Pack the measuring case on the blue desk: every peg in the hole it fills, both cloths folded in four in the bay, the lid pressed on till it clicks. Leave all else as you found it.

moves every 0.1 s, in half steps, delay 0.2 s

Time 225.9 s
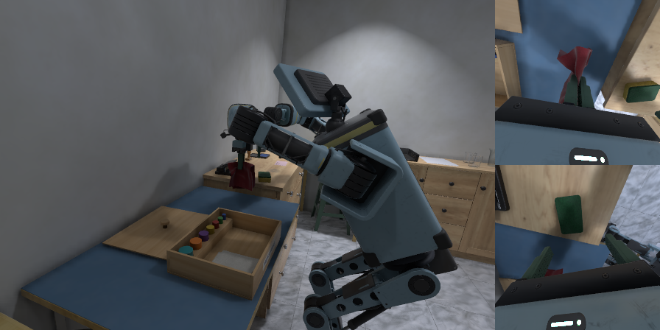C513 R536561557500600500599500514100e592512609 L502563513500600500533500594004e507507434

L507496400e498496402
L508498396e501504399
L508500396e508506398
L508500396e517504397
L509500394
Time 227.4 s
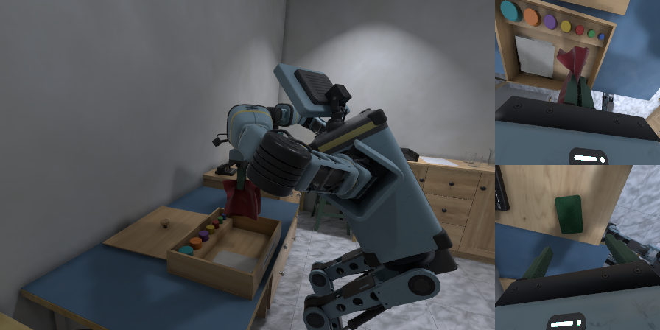C513 R536561557500600500599500514100e592513609 L505560434500600501533499594004e525521360

L505500439
L502500463
L500500484
hold
hold
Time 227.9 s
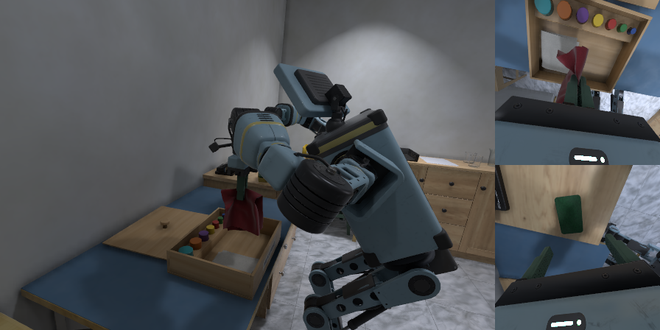C513 R536561557500600500599500514100e592513609 L506561414500600500533500594004e538530348

hold
hold
hold
hold
hold
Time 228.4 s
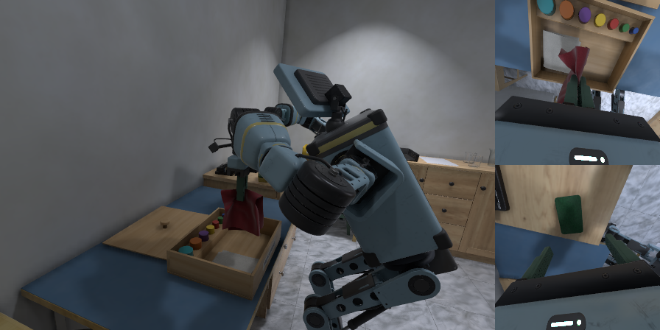C513 R536561557500600500599500514100e592512609 L506561414500600500533500594004e538530348

hold
hold
hold
hold
hold
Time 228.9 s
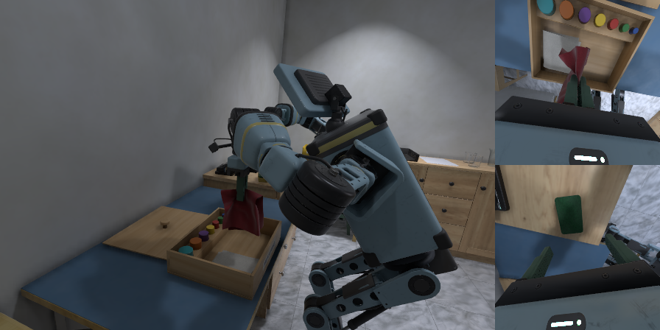C513 R536561557500600500599500514100e592512609 L506561414500600500533500594004e538530348

L500512500
L500526500
L501542498
L500554500
L500560500
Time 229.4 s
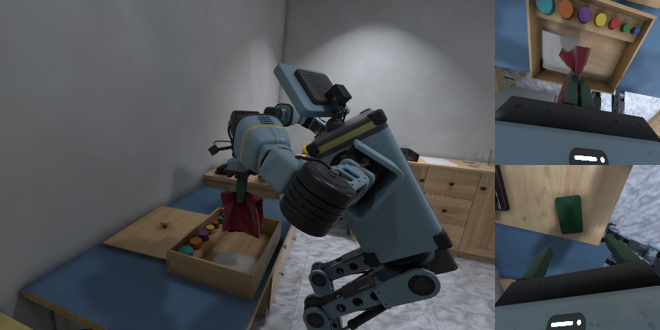C513 R536561557500600500599500514100e592512609 L506564414500600500533500594004e539532347

L500562500
L501560504
L503558511
L508554523
L512548532
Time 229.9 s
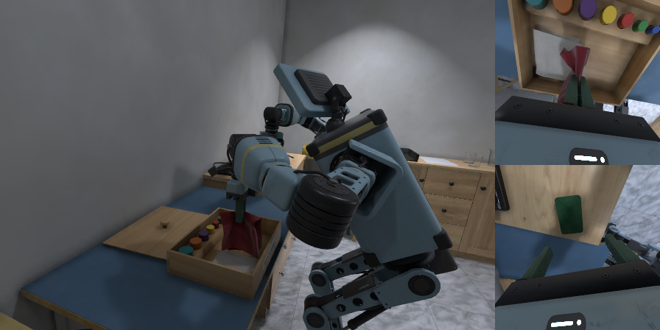C513 R536561557500600500599500514100e592512609 L506580415500600500533500594004e540536346

L512544539
L511544541
L513542543
L515540544
L515536542e460494532
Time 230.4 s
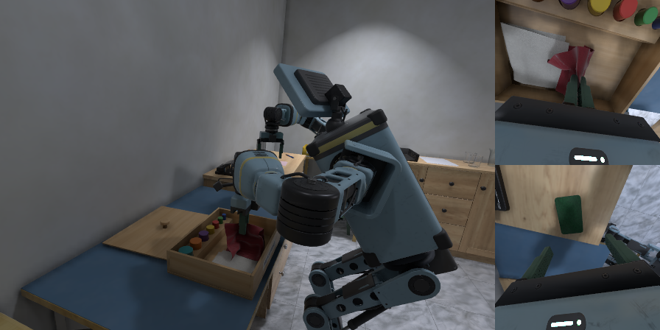C513 R536561557500600500599500514100e592512609 L509592423500600500533500594004e535536350

L513530541e464496531
L512524539e464498533
L511522534e469502531
L510518530e474508526
L508510525500500500518e477502523
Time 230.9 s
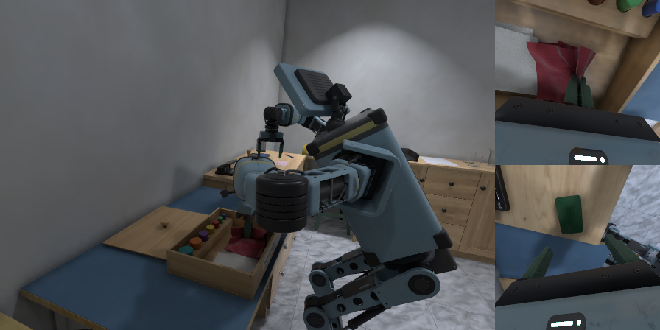C513 R536561557500600500599500514100e592512609 L513601434500600500533500594004e525536358

L504506516e486498515
L502496509
L503486511
L508484517
L505472518
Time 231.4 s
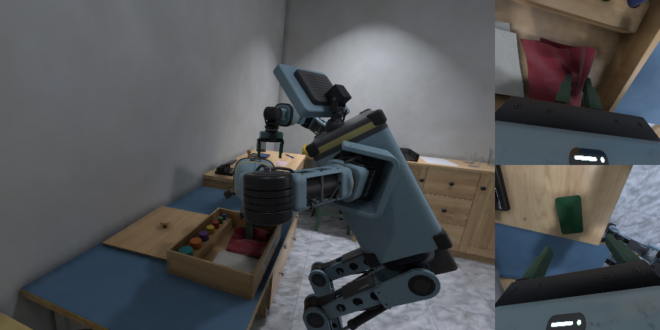C513 R536560557500600500599500514100e592512609 L515603439499600500533500594022e520536363

L504464514
L507458506501500498500
L511458499499500496500
L518472488496500486500
L524486482494500478500
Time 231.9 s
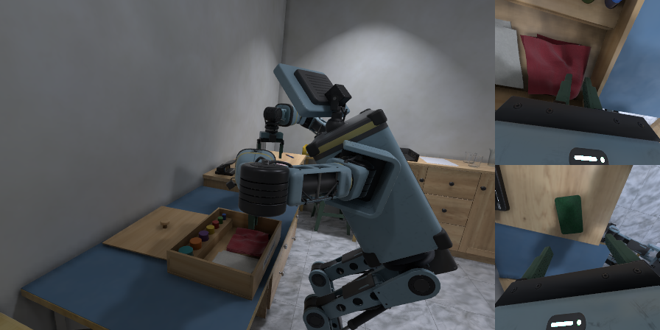C513 R536561557500600500599500514100e592513609 L517594443500600500533500594022e518532366

L531496480491500473500
L533502478491500473500
L528512481493500479500
L518524486495500488500
L508542494e498514501
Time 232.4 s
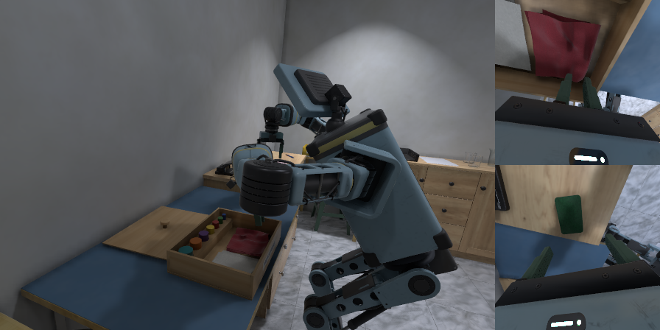C513 R536561557500600500599500514100e592513609 L524592437521598493533500594022e519533364

L502554499e495512503
L500548500e497516503
L500534500e498518501
L498518499500500500500e498502501
Le498500499
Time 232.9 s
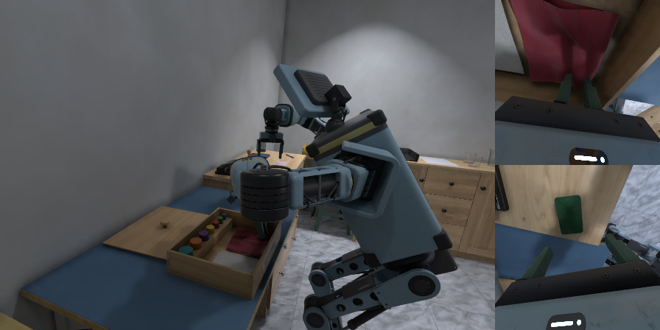C513 R536560557500600500599500514100e592512609 L526602436524597491533500594022e518537365

hold
hold
L499490502
L498476501
L495454503
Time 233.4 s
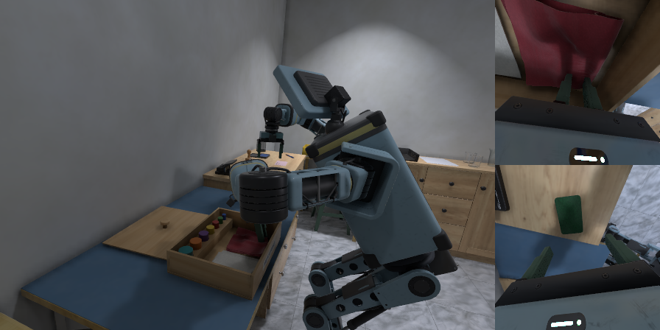C513 R536561557500600500599500514100e592513609 L526604436524597491533500594022e518537365

L491438502
L487428501
L482426497502500501538
L464436486504500507500
L445450472504500516500
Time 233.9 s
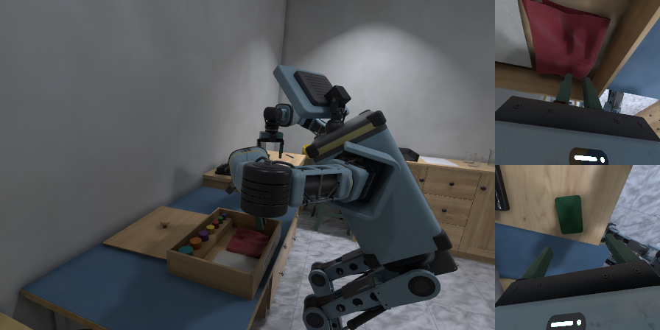C513 R536561557500600500599500514100e592513609 L524591436524597491533500594022e518533365

L431456464505500520500e531488469
L426458461506500522500e533490470
L430462462506500522500
L439468466505498518500
L455476477504498514500
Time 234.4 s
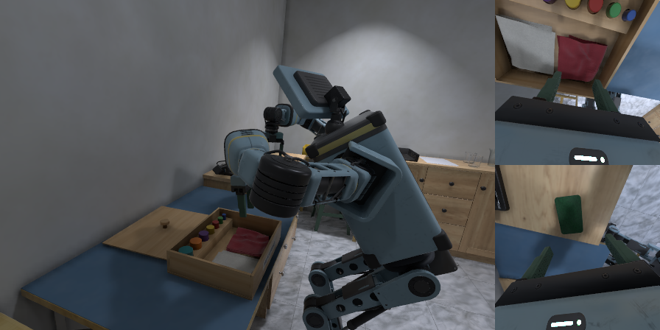C513 R536561557500600500599500514100e592513609 L509577430511599496533500594060e525529358

L473486486502500509500
L488494492
hold
hold
hold
